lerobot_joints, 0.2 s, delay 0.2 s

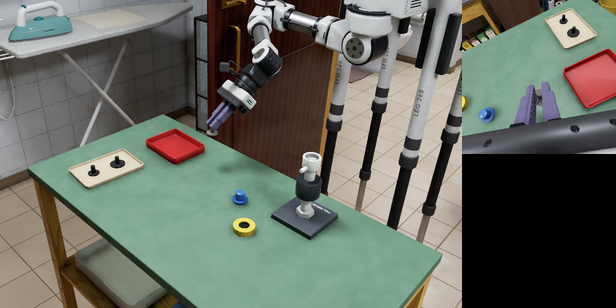R joints 84 95 -95 138 -137 65 77, 715 -111 146, 73 -12 -67, -17 -99 -1, 10. Torso joints 629. Base. Camera 1399 798 732, -55 -66 -51, -78 63 2
{"j1.pos": 84.0, "j2.pos": 95.4, "j3.pos": -94.8, "j4.pos": 138.2, "j5.pos": -136.8, "j6.pos": 65.4, "j7.pos": 77.3, "grip.pos": 10, "t1.pos": 628.8, "forward.pos": 0.0, "left.pos": 0.0, "turn_left.pos": 0.0}

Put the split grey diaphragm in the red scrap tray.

{"j1.pos": 89.4, "j2.pos": 92.6, "j3.pos": -100.7, "j4.pos": 129.9, "j5.pos": -142.4, "j6.pos": 60.6, "j7.pos": 76.3, "grip.pos": 0, "t1.pos": 630.1, "forward.pos": 0.0, "left.pos": 0.0, "turn_left.pos": 0.0}
